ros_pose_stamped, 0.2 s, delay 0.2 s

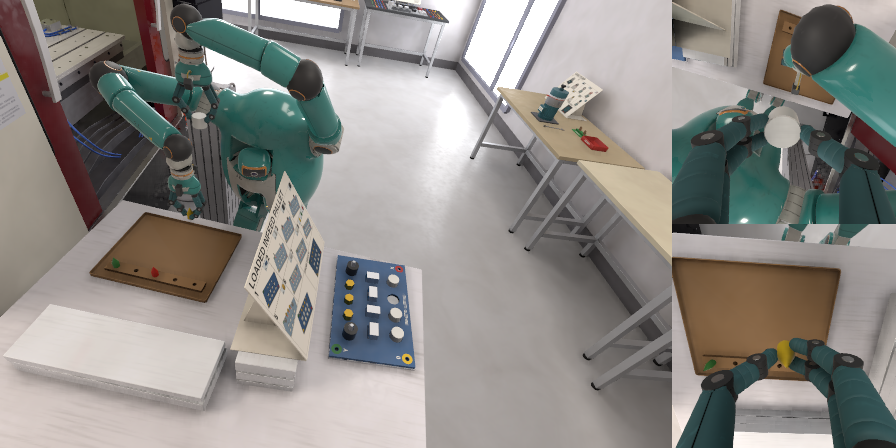R 398 -63 195, -1 -1 -100, -31 95 0, 10, tips 0 -14 145, 12 14 146, -12 12 146. L 299 -65 483, -1 0 -100, 42 -91 0, 31, tips 0 25 145, 12 -24 146, -12 -24 146. Base. Camera 1050 558 969, -73 -17 -67, -35 92 15
right_pose: {position: {x: 0.3978, y: -0.0628, z: 0.1947}, orientation: {x: 0.155, y: -0.988, z: 0.003, w: 0.005}}
right_gripper: {position: 0.0101}
right_thumb: {thumb_x: 0.0000, thumb_y: -0.0144, thumb_z: 0.1447}
right_index: {index_x: 0.0115, index_y: 0.0139, index_z: 0.1465}
right_middle: {middle_x: -0.0115, middle_y: 0.0116, middle_z: 0.1461}
left_pose: {position: {x: 0.2989, y: -0.0654, z: 0.4827}, orientation: {x: 0.976, y: 0.217, z: -0.005, w: 0.000}}
left_gripper: {position: 0.0314}
left_thumb: {thumb_x: 0.0000, thumb_y: 0.0245, thumb_z: 0.1447}
left_index: {index_x: 0.0115, index_y: -0.0243, index_z: 0.1462}
left_middle: {middle_x: -0.0115, middle_y: -0.0237, middle_z: 0.1459}
base: {forward: 0.0000, left: 0.0000, turn_left: 0.000}

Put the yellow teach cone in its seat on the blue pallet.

right_pose: {position: {x: 0.3964, y: -0.0620, z: 0.1954}, orientation: {x: 0.155, y: -0.988, z: 0.003, w: 0.004}}
right_gripper: {position: 0.0000}
right_thumb: {thumb_x: 0.0000, thumb_y: -0.0063, thumb_z: 0.1416}
right_index: {index_x: 0.0115, index_y: 0.0055, index_z: 0.1432}
right_middle: {middle_x: -0.0115, middle_y: 0.0071, middle_z: 0.1446}
left_pose: {position: {x: 0.2969, y: -0.0645, z: 0.4834}, orientation: {x: 0.976, y: 0.217, z: -0.004, w: 0.001}}
left_gripper: {position: 0.0168}
left_thumb: {thumb_x: 0.0000, thumb_y: 0.0087, thumb_z: 0.1394}
left_index: {index_x: 0.0115, index_y: -0.0107, index_z: 0.1424}
left_middle: {middle_x: -0.0115, middle_y: -0.0115, middle_z: 0.1423}
base: {forward: -0.0614, left: 0.0262, turn_left: 0.192}
